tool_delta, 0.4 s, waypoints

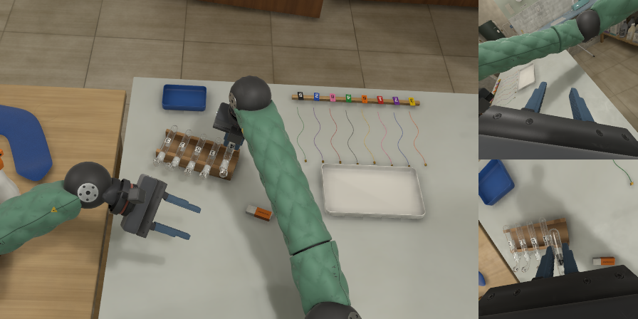R 66 1130 925, -12 97 19, 96 16 -25, 17. L -25 1032 638, 91 42 -9, -33 56 -76, 45. Camera 1254, 6 79 61, 100 -7 0

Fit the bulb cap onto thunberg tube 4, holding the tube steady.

R517501568481489502483 L500500499
